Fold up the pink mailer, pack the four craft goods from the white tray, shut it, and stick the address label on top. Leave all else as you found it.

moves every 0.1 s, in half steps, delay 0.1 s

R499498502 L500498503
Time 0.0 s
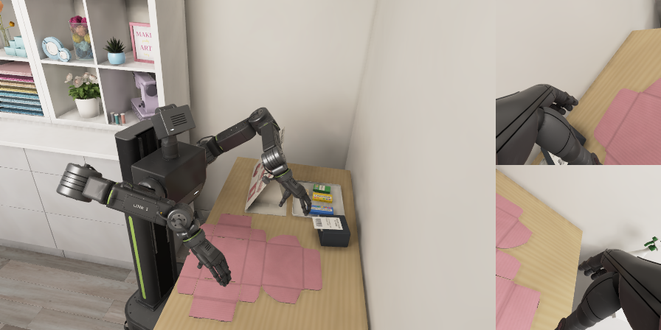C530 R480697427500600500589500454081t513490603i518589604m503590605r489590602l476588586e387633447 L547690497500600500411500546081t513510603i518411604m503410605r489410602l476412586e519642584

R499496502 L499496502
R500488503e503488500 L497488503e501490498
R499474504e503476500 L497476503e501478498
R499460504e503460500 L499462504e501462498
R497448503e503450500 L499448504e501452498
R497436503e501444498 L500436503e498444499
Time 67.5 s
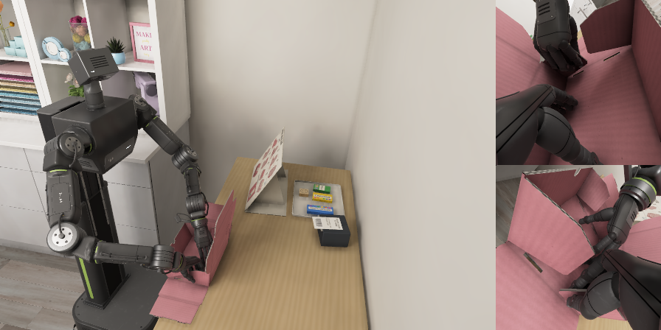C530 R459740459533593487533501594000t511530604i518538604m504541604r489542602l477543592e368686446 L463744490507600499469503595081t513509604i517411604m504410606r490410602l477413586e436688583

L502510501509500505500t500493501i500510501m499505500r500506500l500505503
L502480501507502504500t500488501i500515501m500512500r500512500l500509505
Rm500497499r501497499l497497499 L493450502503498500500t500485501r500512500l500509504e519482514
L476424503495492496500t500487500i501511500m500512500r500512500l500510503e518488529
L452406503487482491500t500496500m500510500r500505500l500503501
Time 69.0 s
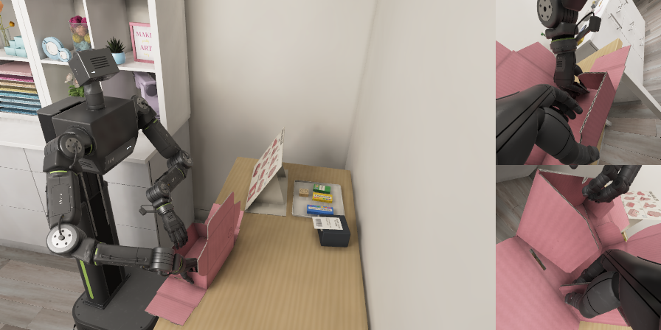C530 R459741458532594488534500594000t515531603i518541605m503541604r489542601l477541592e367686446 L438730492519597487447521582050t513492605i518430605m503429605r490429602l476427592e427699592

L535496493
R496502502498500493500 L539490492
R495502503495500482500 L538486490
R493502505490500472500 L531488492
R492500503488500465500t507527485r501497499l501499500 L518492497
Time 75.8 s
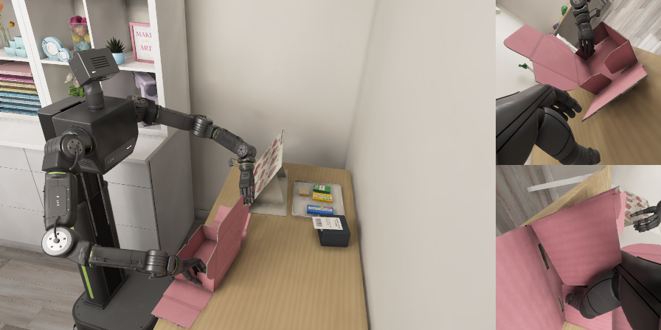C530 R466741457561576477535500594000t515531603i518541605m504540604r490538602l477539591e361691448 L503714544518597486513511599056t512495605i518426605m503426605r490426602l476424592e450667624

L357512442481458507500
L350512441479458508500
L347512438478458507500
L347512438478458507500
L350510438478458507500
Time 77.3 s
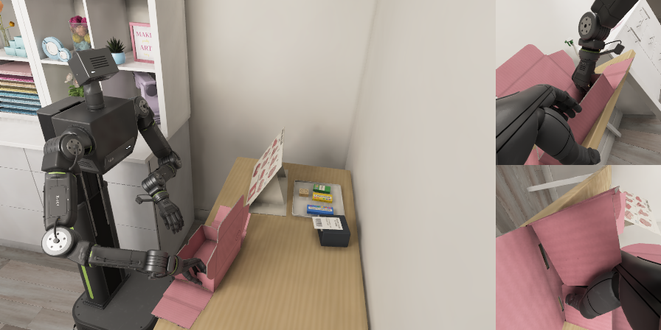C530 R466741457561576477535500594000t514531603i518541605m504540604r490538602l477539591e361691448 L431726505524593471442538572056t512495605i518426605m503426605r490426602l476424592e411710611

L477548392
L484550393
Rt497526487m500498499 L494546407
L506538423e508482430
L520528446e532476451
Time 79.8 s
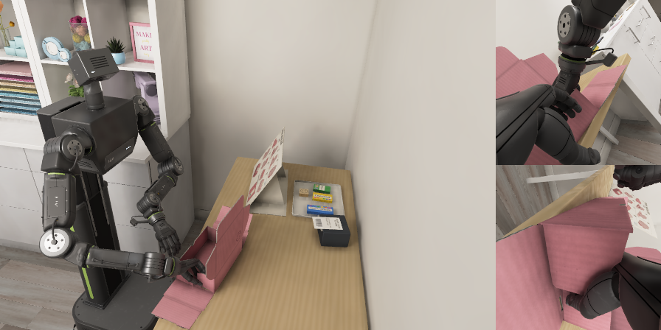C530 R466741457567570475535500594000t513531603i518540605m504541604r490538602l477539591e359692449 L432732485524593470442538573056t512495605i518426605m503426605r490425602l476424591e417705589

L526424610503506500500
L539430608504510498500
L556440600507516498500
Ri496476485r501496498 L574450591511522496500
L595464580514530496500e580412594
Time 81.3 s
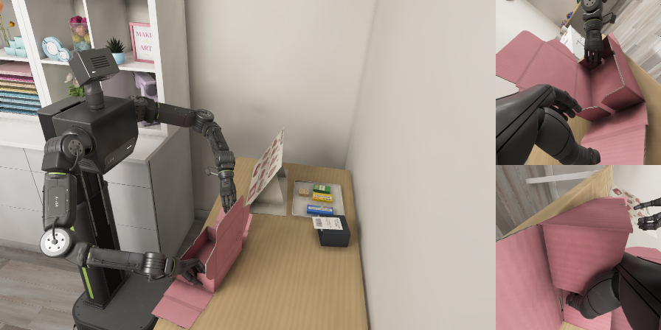C530 R466741457567570475535500594000t513530603i518540605m504540604r490538602l477539591e359692449 L488714531518597486502514599056t512495605i518426605m503426605r489426602l478427592e451661626

L579500598505518497500
L549502580
L525502548
hold
hold
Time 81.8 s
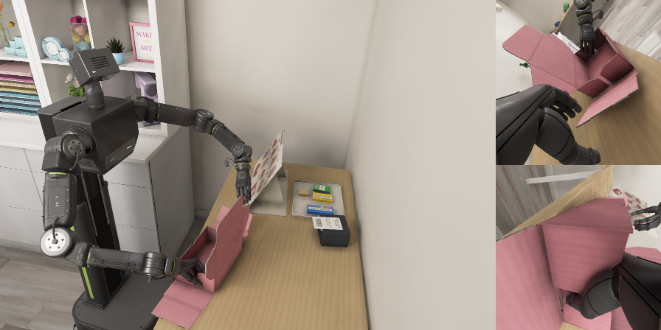C530 R466741457567570475535500594000t513530603i518540605m504540604r490538602l477539591e359692449 L501714545518598487512511599056t512495605i518426605m503426605r489426602l478427592e450661628

hold
hold
R499506502500500497500 L504538511
R499506502498500499500 L507572519
R499506502500500500500 L502584513
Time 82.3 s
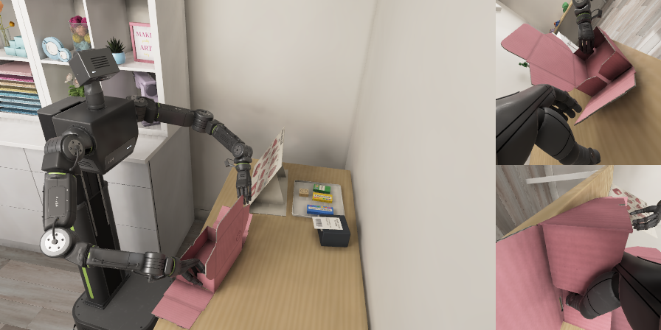C530 R466741457567570475535500594000t513530603i518540605m504540604r490538602l477539591e359692449 L501716546518598487512511599056t512495605i518426605m503426605r489426602l478427592e450662628

L494570495
R499504502500498500500 L484534470498500499500e503514476
R499504502500498500500 L477500451497502500500
L470476437493504502500
Ri496475485m500499500r500499500 L468464430490508502500
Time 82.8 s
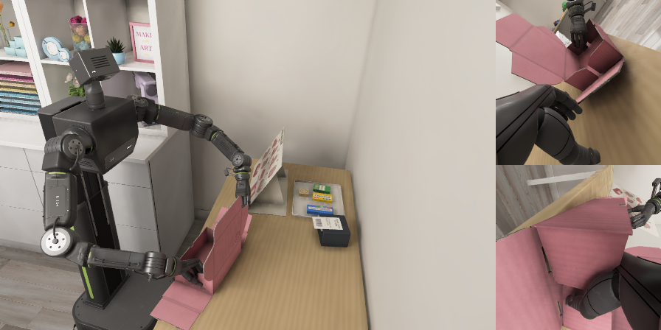C530 R466741457566571475535500594000t513530604i518540605m504540603r490536601l477539591e359692449 L500725544518597486512512599052t512495605i517430605m503431605r489426602l478427592e449667626

Rt498528486i496476486m500497498r500501501 L468462427487510502500i501494500m501493501
Rt500528486i497478487r499500500 L468468424485512502500i501492500m501491501
L468474424482512503500i501492500m501492501
L468482424480512504500
R500502506500498500500 L469490426478512504500i500501500e500524455
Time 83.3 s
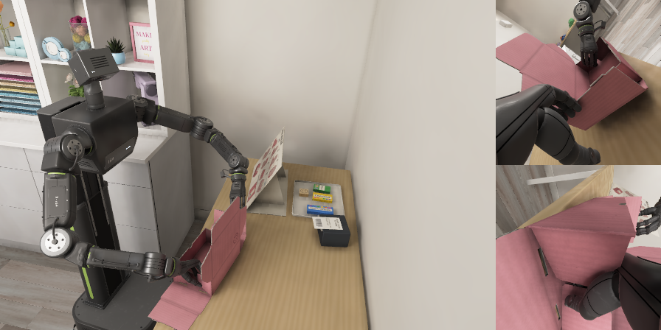C530 R466742457566571475535500594000t514529604i518540605m504538602r490535601l477539591e359692449 L494718529515596475518523596058t512495605i518424605m503424605r489426602l478427592e450668620

L468502427476512506500
Rt498527487i497477487m500499499r501499500 L470512428476512506500m500501500
R499502502 L470522428475510507500m500502500
L472534435475508507500
L473544442476504506500t500498500i500502500m500502500r500503500l499500500
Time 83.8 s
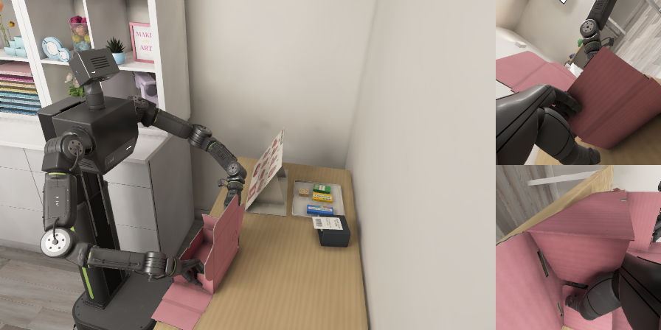C530 R466742457565572475535501594000t513529604i517539605m504539602r490536601l477539591e359692449 L489720514509591459524538589057t512495605i518427605m504424606r489426602l478427592e449674611

L478546452t500492500i500508500m500507500r500508500l499506500
L482544460493502502500t500489500i500512500m500512500r500512500l499509499
L487540470506502500500t500489500i500512500m500512500r500511500
L490536478515502498500t501500500i501501500m500502500r500503500l500501499
Rr501497498 L493528486524502494500t501492498i501505499m500502499r500503500l500502500
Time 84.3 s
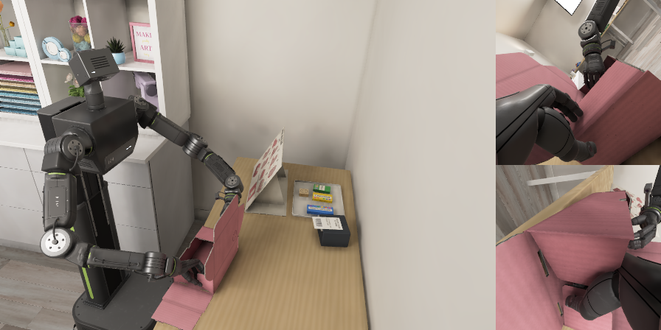C530 R466742457565572475535500594000t513529604i517539605m504539602r490536601l477539591e359692449 L485728505505588452525545586036t512484605i517435606m504436606r489438602l477436591e444682601

L497520492529504494500t501489498i501506499m500502499r500503500l500504500
L500516497532504494500t500492499i500506500l500504500
L503514500535504493500t500496500r500503500l500503500
L504514501535504491500t500497500i500504500m500502500r500502500l500502500e516458463
L504518501536504489500r500502500l500502500
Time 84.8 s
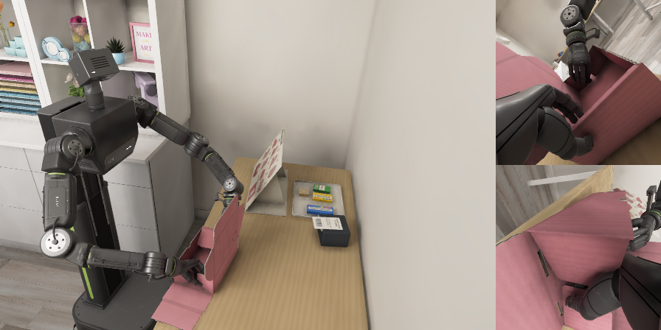C530 R466742457565572475535500594000t513529604i517539605m504539602r490536601l477539591e359692449 L485732504508595470528527592028t513478604i517438605m504438605r489441602l477439592e447677595

L507528501536506483500
L510538501537506479500
L511540499534506476500t500497499i500505499m500502500r500502500l500502500
L508536499528504477500t500497499m500503500
L507526501519504482500t500496499i500505499l500502500
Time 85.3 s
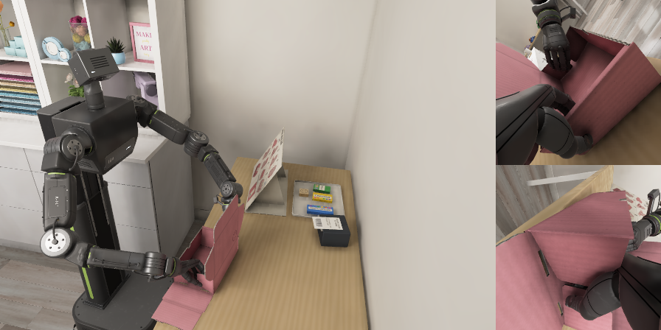C530 R466742457565572475535500594000t513529604i517539605m504539602r490536601l477539591e360692449 L486738504519598492534501594023t513475603i518440605m504440605r489442602l477442592e448671587

L505518504t500495499i500505499r500502499
L505512507502502494500t500494499i500507499m500502500l500501500
L505510510496502499500t501492498m500503499
L505508512490502502500t501491498i500508499r500501500
L507506514488504505500t501490497i500509498
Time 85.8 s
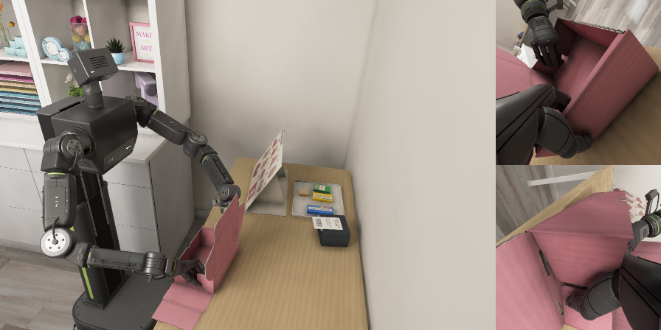C530 R466742457565572475535500594000t513529604i517539605m504539602r490536601l477539591e360692449 L487739504525597496536495593023t513475603i518439605m504440605r489443602l477443592e447671583

L505506515481504507500i500510498m500504499
L505504515476506509500t500490497i499511498m500505499r500502500
L505500515471506512500t500490497r500503499
L505498515468508512500t501489497i499512498
L504498514471508512500t501488496i500513497m500506498r501504499
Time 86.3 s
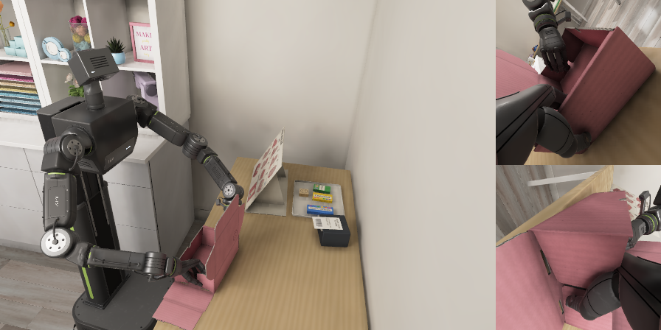C530 R466742457565572476535500594000t513529604i517539604m504539602r490537601l477539591e360692449 L488739505519596481539510592020t513473603i517439605m504440605r489442602l477443592e446674587

Rt500528487i497479488m500499500 L501496511474506509500t501487496i500515497m500507498l500501500
L501496508479504508500t501486495i500516496m500508498
L502496507485504505500
L500496506489502504500t501483494i500517495m500508498r500504499l500502500
Lt501482493m500508497
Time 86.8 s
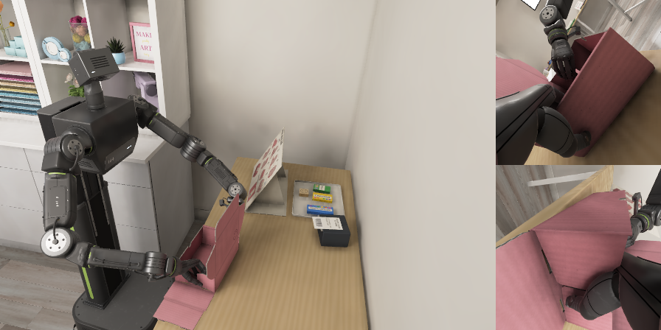C530 R466742457565572476535500594000t513529604i518539604m503540603r490537602l477539591e360692449 L488739506512594467542525587018t513472602i518441606m503441605r490443602l477444592e444678587

Lt502481493i499518495m500509497r500505499
Lt502480492i499518494
Lt502478491i499518494m501509497l500502500
Lt502477490i500518494r500504499
hold
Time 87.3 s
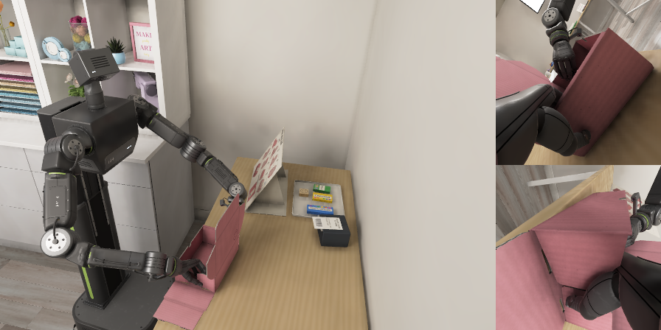C530 R466741457565572476535501594000t513529604i518539604m503539603r490537602l477539591e360692449 L488739506512593466542527587012t513470602i517445605m504445605r490445602l477445592e444679588

Lt502476489i499517494m500508497r500504499l500503499
hold
hold
Rt501528486i497480488r501495497
Li500512495m500503499r500502500l501502500
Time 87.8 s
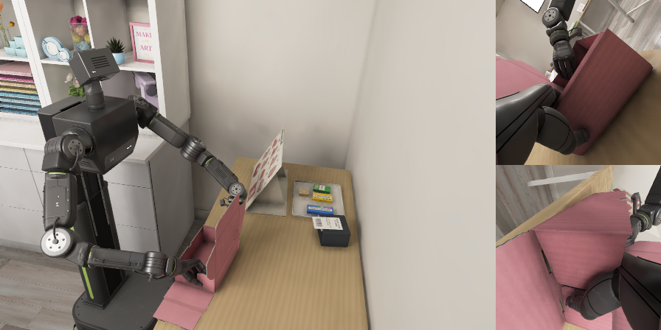C530 R466741457565572475535500594000t513529604i518539604m503539603r490537601l477539591e360692449 L488739507512593466541527587006t513468602i517450604m504449604r490448601l477447591e444679588

L497498500501500498500
L496498499505498497500
L496498499510498495500
L495500496512496495500r500503499
L495500496515496495500t503476488i500514495m500506498
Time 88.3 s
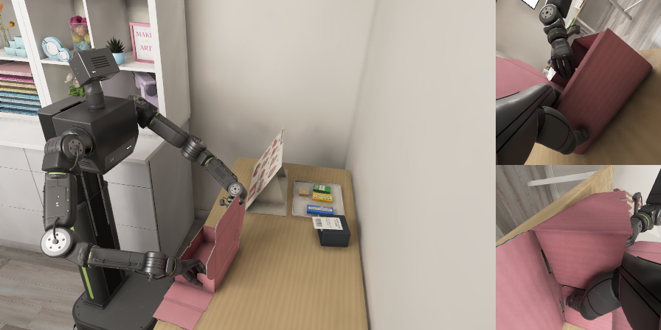C530 R466741457565572475535501594000t513529604i518539605m503540603r490537601l477539591e360692449 L488739507514594469541523588005t513467602i517450604m504449604r489449602l477448591e444678588

L495500496515496495500
L495502496515496495500l501502500
L497502497517496493500t503476488e509482492
L497504497517494493500
L497504497517494493500l500502500
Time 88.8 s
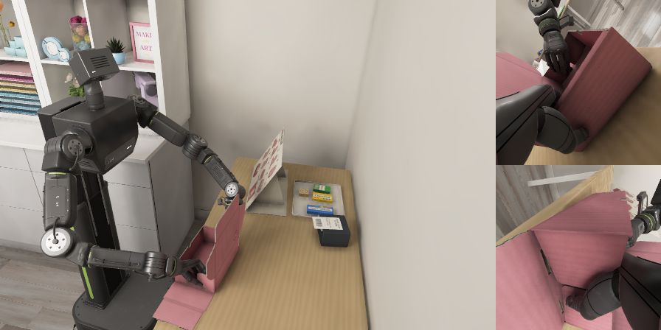C530 R466741457565572475535501594000t513529603i518539605m503539603r490537601l477539591e360692449 L488739506518596480539512591004t513467602i518451604m503450604r489450601l478449592e446676588

L498506496517496493500
L498506496517496493500
L498506496514496493500
hold
Ll500502499
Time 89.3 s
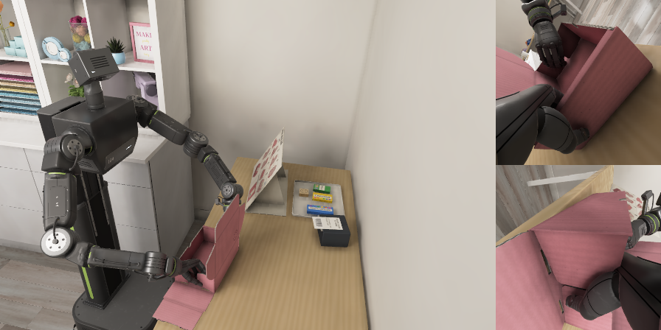C530 R466741457565572475535501594000t513529603i518539605m503540603r490537601l477539591e360692449 L488740506523597490537500593004t513467603i518451604m503450603r489450601l477450592e447672587

L498506499
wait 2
Rt501524489i497482490
R497502503t500510497i499492497m500499500r500498499
R495500503t500499500i500501500m500501500r500501500
R495498503l500501500 Lt503480491i499510496m500503499r500501500l500501500
R492492503t500499500i500503501m500503500r500502500l500502500 Lt501493498i500503499m500501500r500501500l500501500
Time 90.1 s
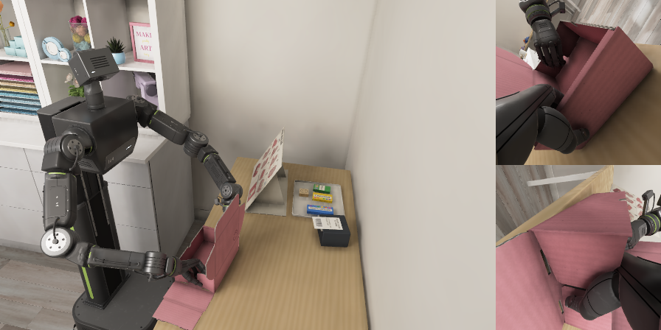C530 R466741457565572475535501594000t513528604i518540605m503539603r490537601l477539591e360692449 L488740506524597492536499593004t513467603i518451604m503451603r489450601l477451591e447672586

R490484505t500500499i500506501m500503500r500503500l499503500 L497504500502500501500t500501500i500499500m500499500r500499500l500499500
R486474507t500498499i500507500m500506500r500506500l499505500 Lt500501500i500498500r500498500
R482466508t499491500i500517500m500513501r499519502l499516501 L499500502t500501500i500498500m500498500r500497500l500498500
R478456510t499486501i500518500m500518502r499521501l499520501 L497494503t500501499i500497500m500497500r500497500l500497500
R475448510t500489501i500516500m500515502r500515500l500516501 L497484503t500507500i500494500m500494500r500494500l500493500
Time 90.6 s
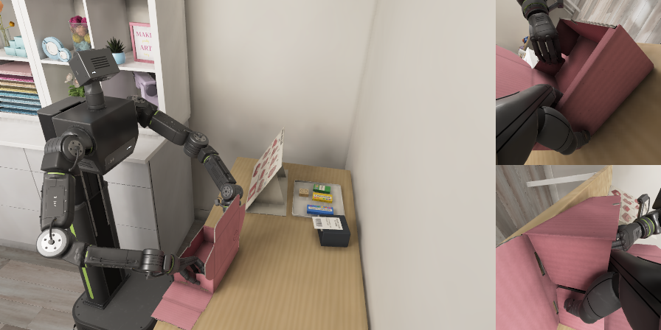C530 R464739458565571476535500594010t513524603i518546605m503546603r490544602l476545591e357690447 L488740505523597492537499593008t512470603i518449604m503449604r489449601l477450591e447672586

R471444512t500495500i500509500m500510501r501508499l501510500 L497474503t500515501i500488501m500488501r500490501l499487501
R471442509t500501500r500505500l501506500 L497462503t500519501i500483501m500486501r500485501l498482501
R470438501 L497450500t500516501m500486501r500486501l499484500
R470436489t500501500i500502500m500502500r500503500l500503500 L496438499m500491501l501491500
R469436475504502501500t500494500i500507500m500507500r500508500l500506500 L493434496500496500500i500497500l501496499e520460517
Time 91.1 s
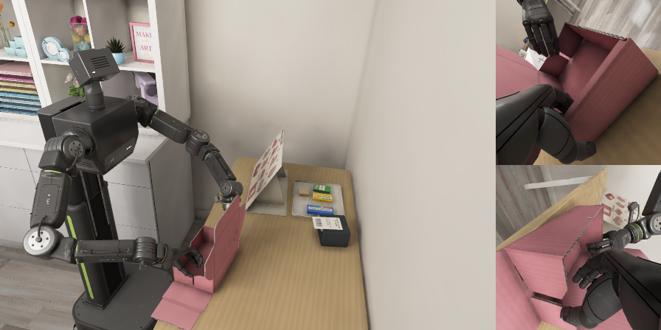C530 R459728459566571475535500594035t512515604i518563605m503563605r489562602l477564592e351685442 L488735505523597492537499593042t512488604i518433605m503434605r489434602l476431592e449670588

R468438464507504501500t500493500i500508500m500508500r500508500l500508500 L489434491500490503500l501499500
R469450460516510503500 L483444486500484506500
R470468458523516507500 L477454477498476509500
R473484458532522509500 L471468467498468511500
R474494456538526512500 L466480460499462513500
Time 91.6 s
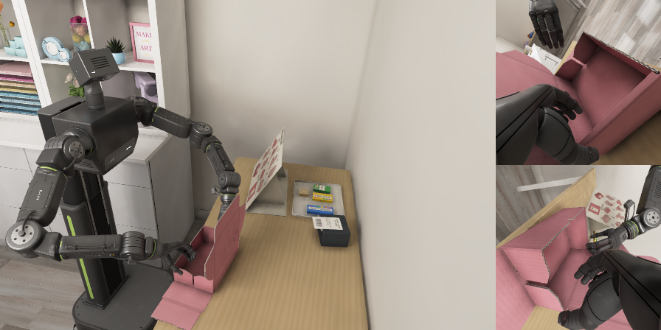C530 R453717452564574478539495592049t512509604i518570605m503571605r489571602l477573592e345677437 L486724503522597494530499596050t512492604i518430605m503430605r489430602l477427592e452662591

R476498458540528511500 L462488456500456516500
R476502458542528513500 L460494455500454516500
R475502459540528511500 L462496456498454514500e496478465
R475502459540528511500 L462500459498456514500e494482461
R475504459540528511500 L468512464498462514500e490494460
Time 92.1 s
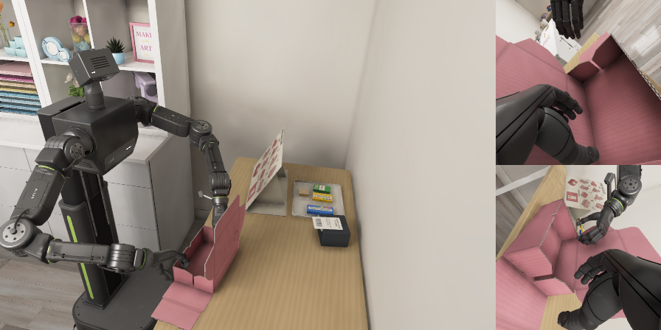C530 R448717444554583488556475579050t512508604i518571605m503571605r489571602l477573592e340675437 L479721494513599499501501600050t512492604i518430605m503430605r489430602l477428592e453658586

R475504459542528513500 L471524469498468511500e488506463
R473504458541528514500 L480542480499478507500e484520467
R473506458539528513500 L486556488499486504500
R476512458533524510500 L493570496500492503500
R476526458530522508500e498512506 L496572499
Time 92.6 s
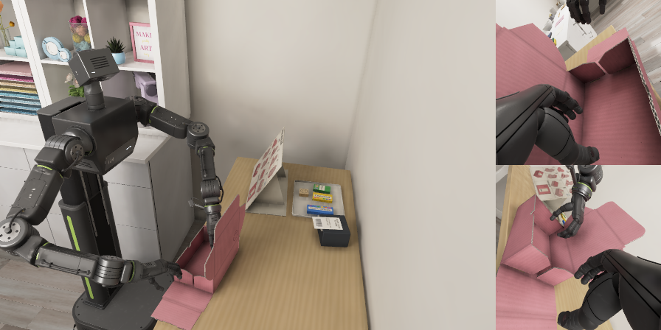C530 R443719436546589503572461558050t512508604i518571605m503571605r489571602l477573592e337675437 L474727488506600501481500598050t512492604i518430605m503430605r489429602l477428592e450659580

R477542456522516506500 L496556502
R478556455514510505500
R478570455
R480574456
R485556468
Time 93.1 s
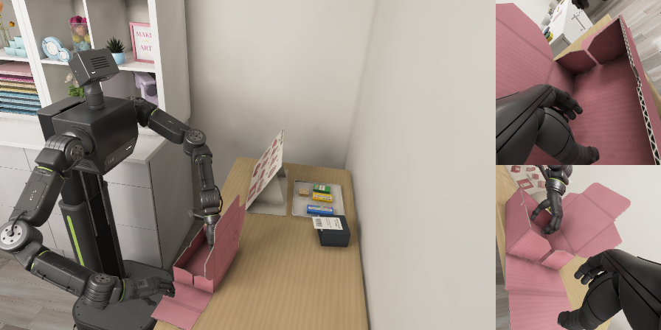C530 R439727427543590512579456544050t512508604i518571605m503571605r489571602l477573592e338679439 L474737488505600501479500598050t512492604i518430605m503430605r489429602l477428592e447665577

R490532484500502500500
hold
hold
hold
hold
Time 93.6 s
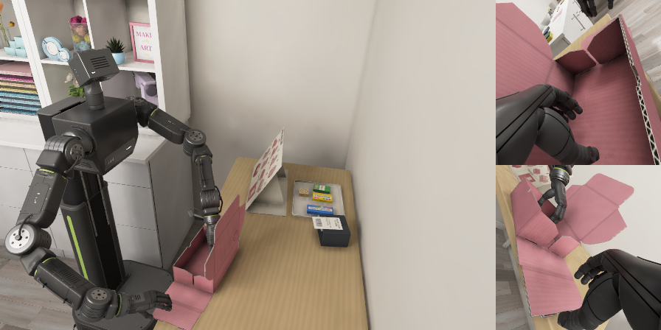C530 R437735423543590513579456543050t512508604i518571605m503571605r489571602l477573592e341684442 L474737488505600501479500598050t512492604i518430605m503430605r489429602l477428592e447665577

hold
hold
L499496504
L498496506
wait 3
R496522505 L497518500500502500500
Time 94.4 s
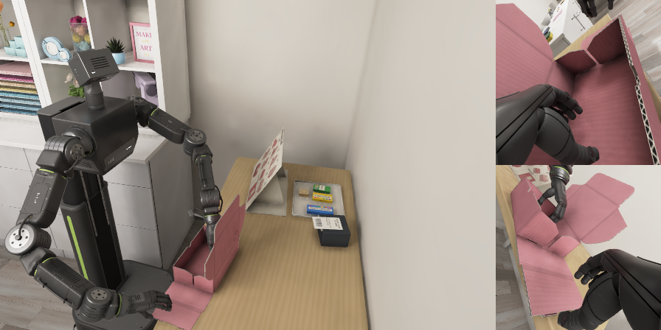C530 R437735423543590512579456543050t512508604i518571605m503571605r489571602l477573592e341684442 L474737488505600501479500598050t512492604i518430605m503430605r489429602l477428592e447665577

R493546505500502500500 L496536499500504500500
R494560510 L496548499e470546479
R497556516 L496548502e469548484
R503540524 L497534503
R506520532497502500500t500504500i500497500m500497500r500497500l500498500
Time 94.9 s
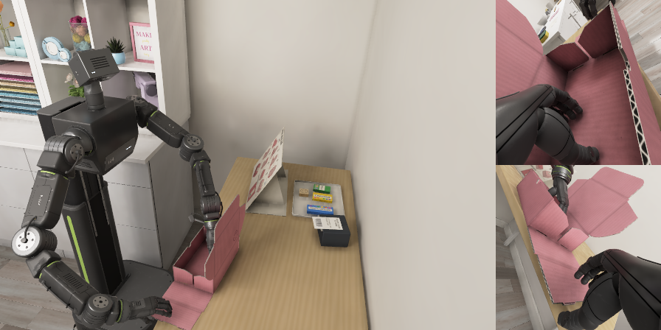C530 R436744424543590512579456542050t512508604i518571605m503571605r489571602l477573592e343688445 L473743487505600500481501598050t512492604i518431605m503430605r489429602l477428592e444670575

R508498528t500506500i500495500m500495500r500495500l500496500
R508480521i500495500l500496500 Li500499500
R507466517500498500500t501500500i500495500m500495500r500495500l500496500
R504460517498494499500t501499500i500495500m500495500r500495500l500496500 Lt501500501
R501456520497488497500i500495500m500495500r500495500l500496500e487476481 Lt502499501i501498501
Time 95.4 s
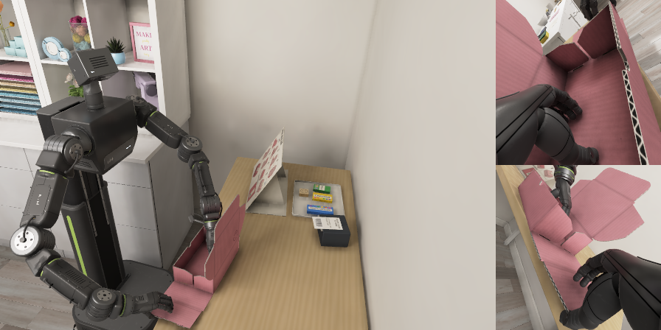C530 R437742428543590511580457542042t511510604i518565605m503565605r489565602l477568592e342688445 L473743487505600500481501598050t512493604i517431605m503430605r489429602l477428592e443672574

R500456521495482496500t502501500i500495500m500495500r500495500l500496500 Li501497501m500499500
R497456524493478496500t502501500i500495500m500495500r500495500l500496500
R497460524493476496500i500495500m500495500r500495500l500496500
R497462524493476499500i500495500m500495500r500495500l500496500 L498518506t502499500
R499466523494478500500i500495500m500495500r500495500l500496500 Li501496500
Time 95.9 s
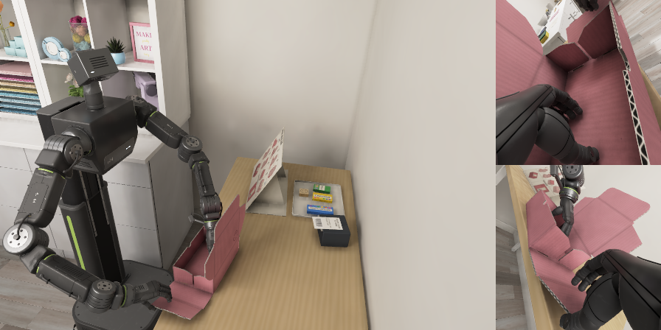C530 R437734432543589513573457554037t509508604i518557605m503557605r489557602l477562592e339684442 L473743487505600500481501598050t512492605i517431605m503429605r489429602l477428592e443672574

R502470523495480503500i500495500m500495500r500495500l500495500
R503474521495480503500i500495500m500495500r500495500l500495500
R503476521496482505500i500495500m500495500r500495500l500495500 Lt503499500i501496501
R503476521495482506500i500494500m500495500r500495500l500494500
R503474524489484504500i500494500m500495500r500495500l500494500 Li501495501
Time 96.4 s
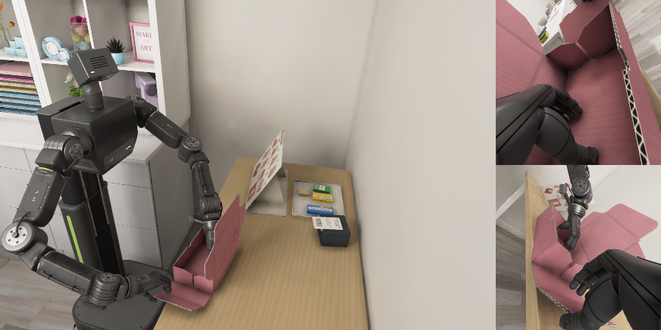C530 R437728436540591515565461565030t509507604i518550606m503550605r489550602l477555592e341680440 L473743488505600500481501598050t512492604i518431605m503429605r489429602l477428592e443672575

R503472530482484503500i500494500m500495500r500495500l500494500
R507466538472486502500i500495500m500495500r500494500l500494500
R509462545465486501500t502507500i500498499m500500499r500494500l500492500 Lt503499501
R515458556462488504500t502513500i500497498m500500499
R522458567464488511500t502519498i499494496m500499498 Li500494500
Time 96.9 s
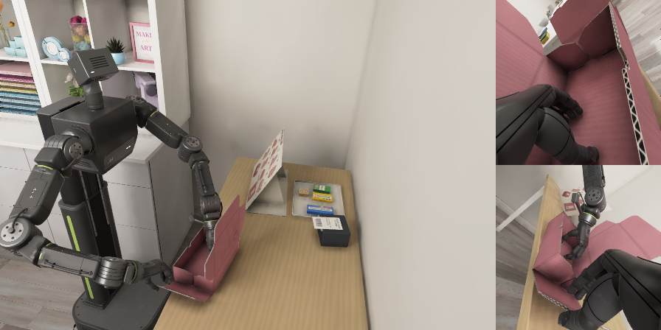C530 R438722442536593504558474577021t512510604i518542606m503544605r489542603l476545592e340675437 L473743488505600500481501598050t512492604i518430606m503429605r489429602l477428592e443672575

R528462575468490515500t502520497i499494497m500497499
R532470581471494518500i500496497
R534476586473496516500t501514497i500494498m501493499r500498500l500498500
R532482581476498516500i500494498m501493499r501496498
R525488562482500511500t502513497l501498499 Li501494499
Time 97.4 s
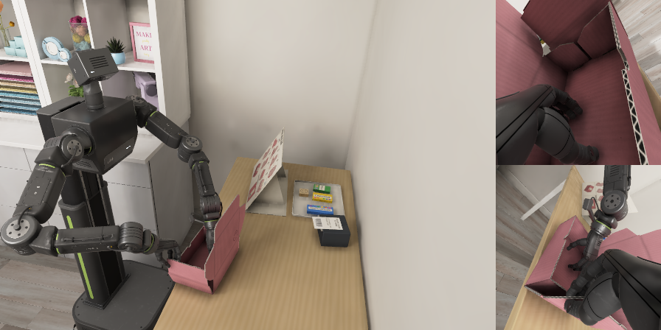C530 R443716456527595485555497583000t512524603i518535602m504540603r489541603l476542592e346671434 L473743488505600500481501598049t512491605i517430606m503429605r489429602l477428592e443672575

Rt502516496m500495500r501496498l501497499
Rt503517495r501497499l501498499
Lt504500500
Ri498496498
Rm500496498
R501500498t502513496m500497498r500498499 Li500498500
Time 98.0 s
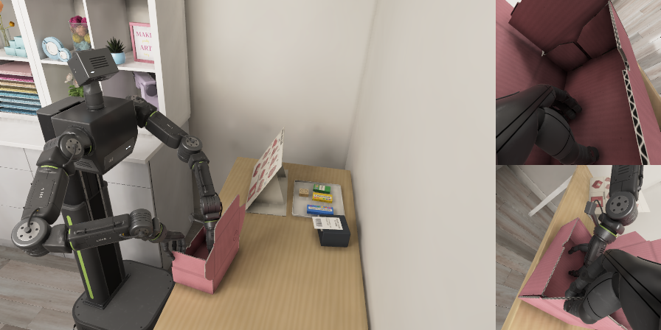C530 R445715462523595480555504583000t513523604i519534602m504537605r490540603l477541592e352674435 L473743488505600501481500598051t512492604i518427605m503429605r489429602l477428592e443672574

R496500486503502497500t501505499i499499499m500499499r500499500l500499500 Li500498500
R491500471505502497500t500499500i500501500m500501500r500501500l500501500 Li500499501
R485500460507500495500t500499500i501502501m500502501r500502500l499502500
R483498453508500494500t500499500i501502501m500502500r500503500l500503500 Li500500501
R482492450508502494500t500498500i501502501m500503500r500503500l500504500
